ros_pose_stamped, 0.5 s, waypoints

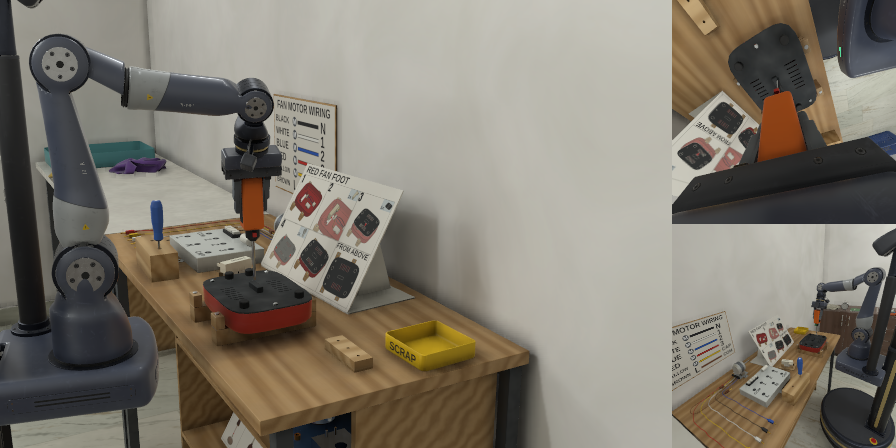R 379 68 273, 0 28 -96, -100 -4 -1, 42. Base. Camera 143 -1387 617, 26 93 -25, 96 -27 0
pose: {position: {x: 0.3794, y: 0.0682, z: 0.2731}, orientation: {x: -0.716, y: 0.683, z: 0.099, w: 0.103}}
gripper: {position: 0.0420}
base: {forward: 0.0000, left: 0.0000, turn_left: 0.000}

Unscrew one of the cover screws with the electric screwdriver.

pose: {position: {x: 0.4050, y: -0.0035, z: 0.2732}, orientation: {x: -0.768, y: 0.626, z: 0.102, w: 0.093}}
gripper: {position: 0.0322}
base: {forward: 0.0001, left: 0.0001, turn_left: 0.000}
